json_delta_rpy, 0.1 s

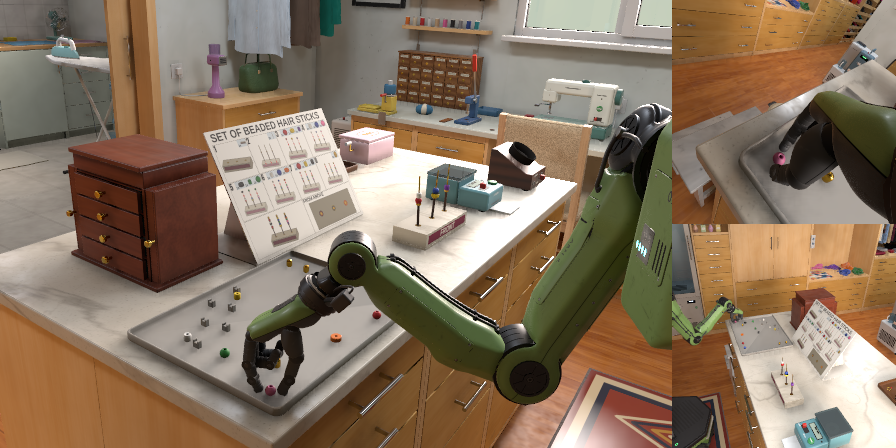R 565 -85 19, 0 18 -98, 100 -2 0, 9, tips 15 30 124, 15 65 125, 7 43 74, -10 40 66. Base. Camera 412 627 551, 9 -93 -36, -99 -11 4

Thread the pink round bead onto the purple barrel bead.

{"arm": {"grip": 0.05, "index": {"index_x": 0.0, "index_y": -1.8, "index_z": 0.1}}}
